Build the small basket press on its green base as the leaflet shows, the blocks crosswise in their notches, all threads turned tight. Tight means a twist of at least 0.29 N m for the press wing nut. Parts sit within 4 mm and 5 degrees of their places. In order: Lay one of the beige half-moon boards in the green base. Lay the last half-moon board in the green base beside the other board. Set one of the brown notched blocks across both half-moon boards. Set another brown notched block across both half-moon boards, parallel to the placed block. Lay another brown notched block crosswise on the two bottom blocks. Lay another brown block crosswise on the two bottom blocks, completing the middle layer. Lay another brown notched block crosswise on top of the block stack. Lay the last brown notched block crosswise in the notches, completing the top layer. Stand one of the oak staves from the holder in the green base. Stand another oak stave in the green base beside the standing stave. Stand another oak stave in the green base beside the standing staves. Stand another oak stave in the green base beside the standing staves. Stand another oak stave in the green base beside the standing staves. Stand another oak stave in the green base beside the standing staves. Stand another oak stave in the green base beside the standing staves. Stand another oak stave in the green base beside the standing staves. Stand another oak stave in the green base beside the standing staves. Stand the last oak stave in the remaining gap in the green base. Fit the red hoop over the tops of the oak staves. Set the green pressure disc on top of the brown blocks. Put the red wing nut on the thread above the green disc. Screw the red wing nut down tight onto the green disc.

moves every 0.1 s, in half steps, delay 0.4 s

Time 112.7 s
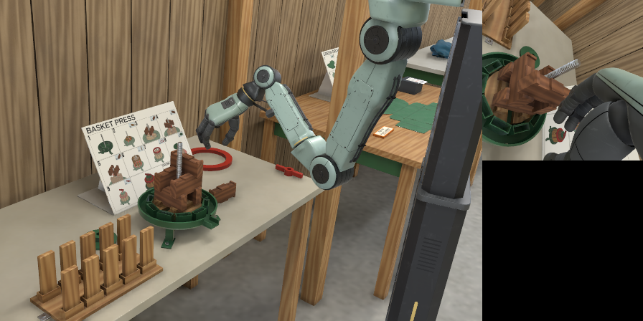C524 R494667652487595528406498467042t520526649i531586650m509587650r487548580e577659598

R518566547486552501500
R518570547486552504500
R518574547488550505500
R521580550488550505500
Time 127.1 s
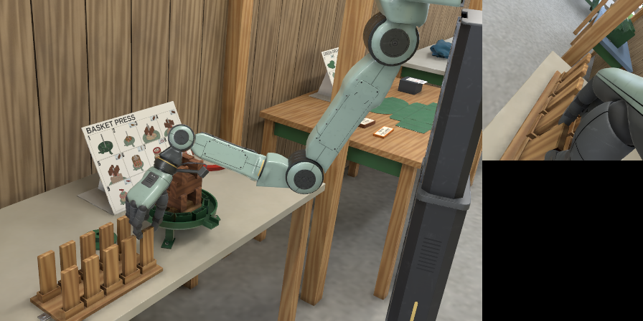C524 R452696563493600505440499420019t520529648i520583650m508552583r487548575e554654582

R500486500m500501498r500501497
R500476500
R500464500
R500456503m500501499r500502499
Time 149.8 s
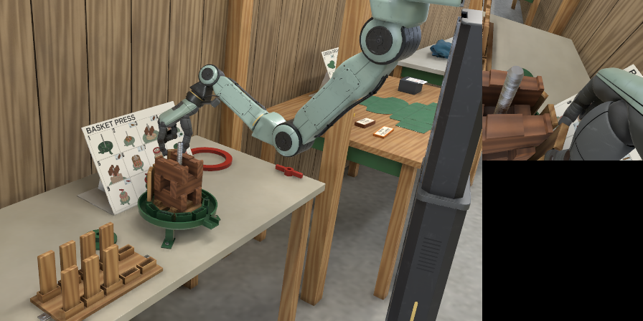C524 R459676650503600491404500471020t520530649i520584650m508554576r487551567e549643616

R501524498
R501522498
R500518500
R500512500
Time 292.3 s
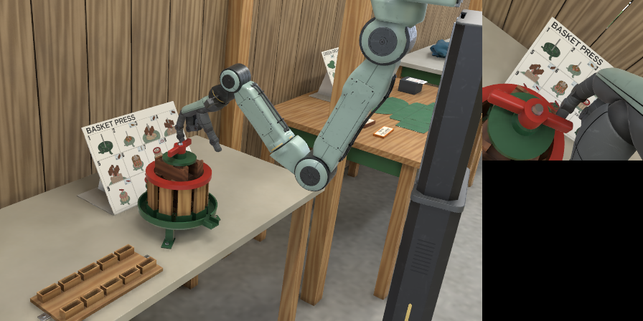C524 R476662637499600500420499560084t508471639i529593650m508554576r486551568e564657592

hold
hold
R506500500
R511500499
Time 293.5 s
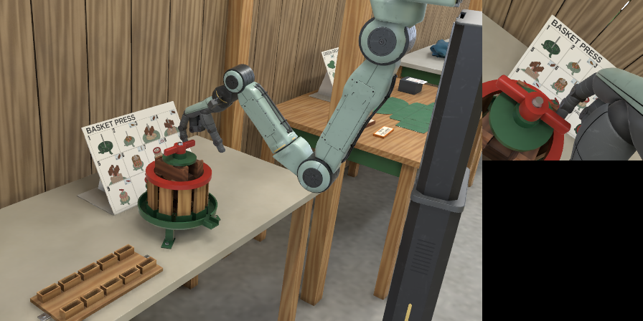C524 R479662636499600500420499560083t508471639i530592650m508554576r486551568e566658592

R511500491
R511500491
R511500491
R509500489
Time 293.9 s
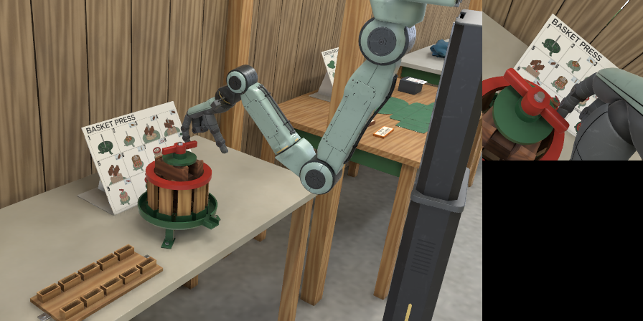C524 R481662635499600500420499560084t508471639i531593650m508554576r486551568e568658591

R510500488
R510500488
R509500487
R509500484
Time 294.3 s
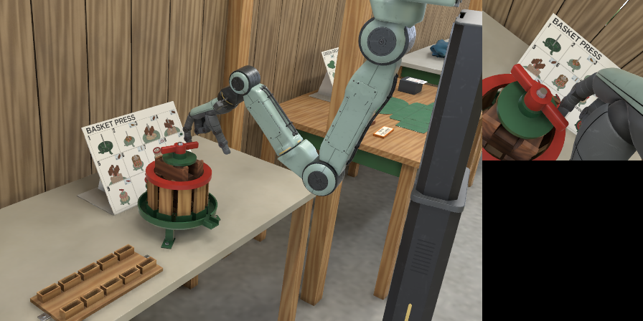C524 R483662634499600500420499561086t508471639i531597650m508554576r486551568e570659590

R509500484
R507500482
Ri500490500
hold
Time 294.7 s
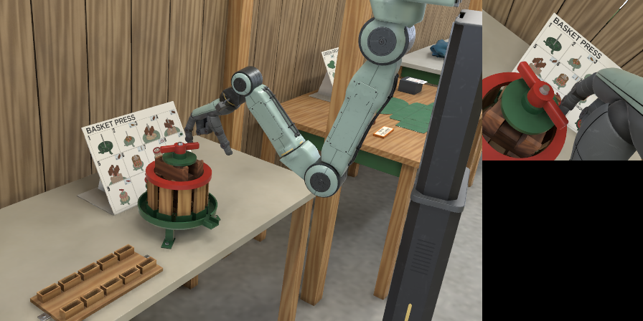C524 R484662632499600500421499561088t508470639i531600650m508554576r486551568e571659589

hold
hold
R500502497
R495500503i501490500
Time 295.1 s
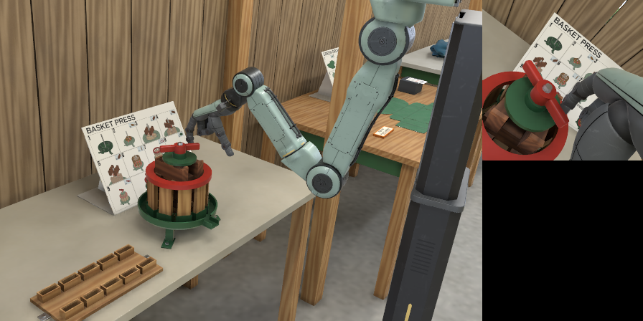C524 R485662631499600501421499562089t508470639i530604650m508554576r486551568e572660588

R491500511
R486500517i500493500
R481498518
R480494517
R484482513
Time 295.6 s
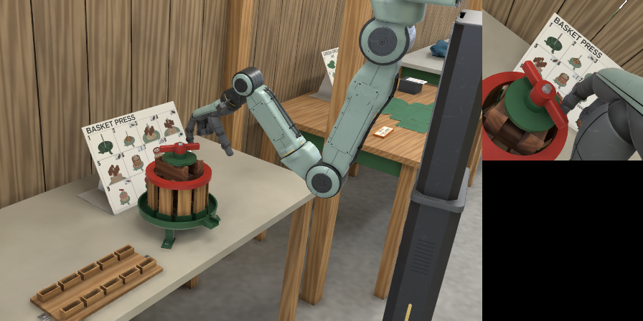C524 R485662631500600500421499561088t508470639i530601650m508554576r486551568e571660588

R492470506
R497462503
R499460502
R500468500
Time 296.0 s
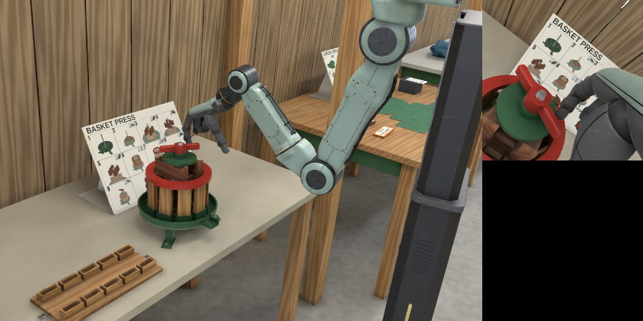C524 R481661635500600500420500560085t508470639i530594650m508554576r486551568e567658591

R500478500
R500488500
hold
hold
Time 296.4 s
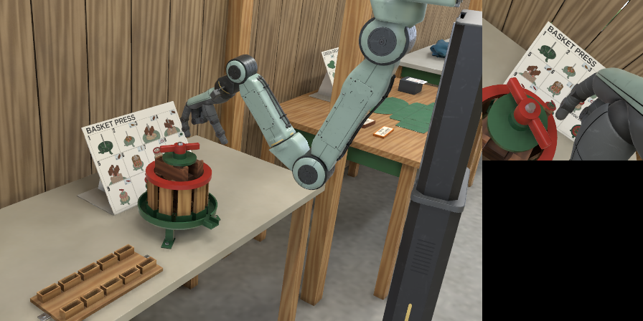C524 R480653636500600500420499560085t508470639i530594650m508554576r486551568e562656594

hold
hold
hold
R499500502
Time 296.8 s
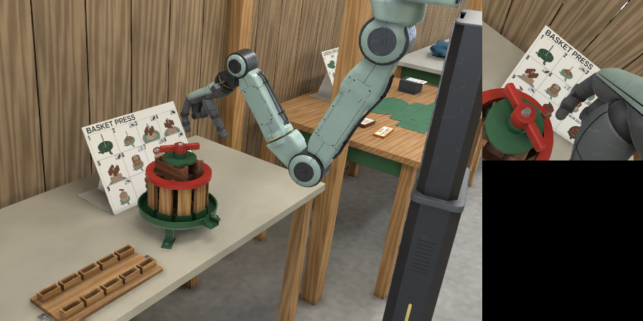C524 R480650636500600500420500560085t508470639i530594650m508554576r486551568e560655595

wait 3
R533502471t511526510i490521500m499498514r500497512
R567502444501500498500t511523510i490524500
R583500434t509515507i493522499m500498510
R578498440t503498500i497513497m500501503
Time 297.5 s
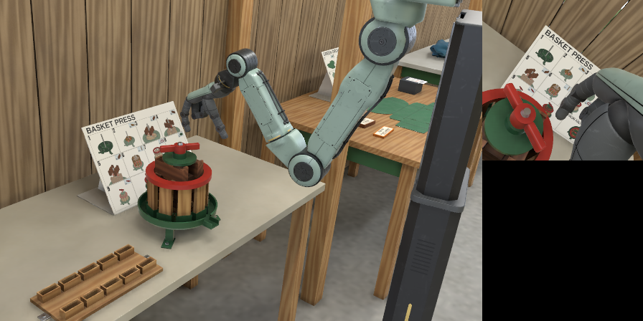C524 R480650636500600500420500560085t508470639i530594650m508554576r486551568e560655595

R547500464
Ri499503499
hold
hold
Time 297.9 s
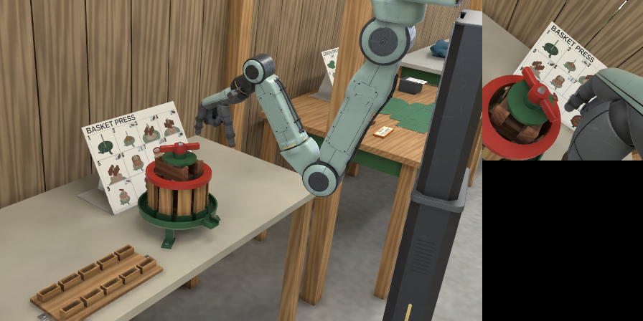C524 R494651625500600501421499561076t519491649i521621650m508552589r486548579e569659589

hold
hold
hold
R500500500
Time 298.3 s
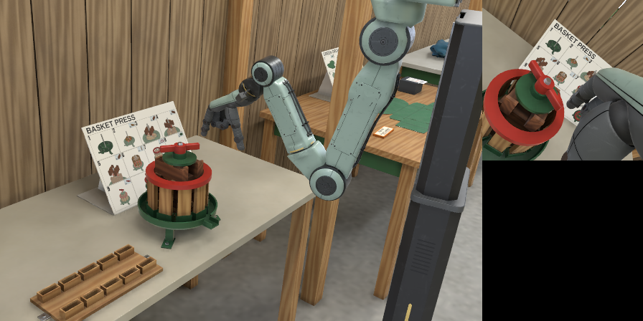C524 R497651622500600501420500561083t519487647i519625648m508553590r486548580e574660586

hold
hold
hold
hold
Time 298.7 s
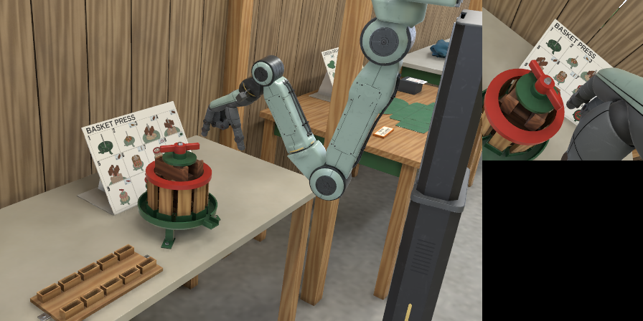C524 R497651622500600501420500560083t519487647i519625648m508553590r486548580e574660586

hold
hold
hold
hold
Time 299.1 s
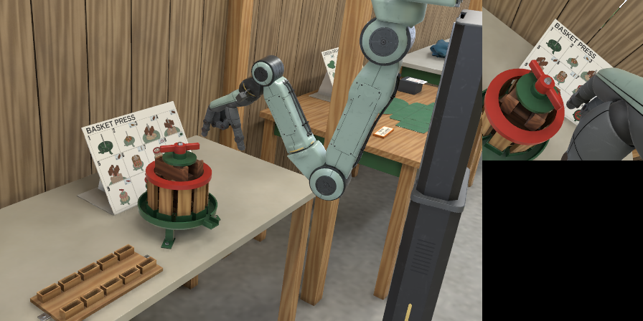C524 R497651622500600501420500560083t519487647i519625648m508553590r486548580e574660586

hold
hold
hold
hold
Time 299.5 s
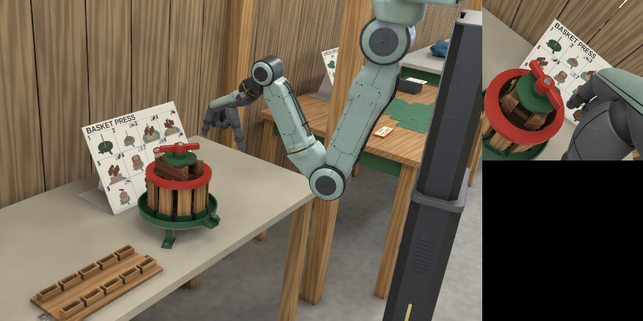C524 R497651622500600501420500560083t519487647i519625648m508553590r486548580e574660586

done
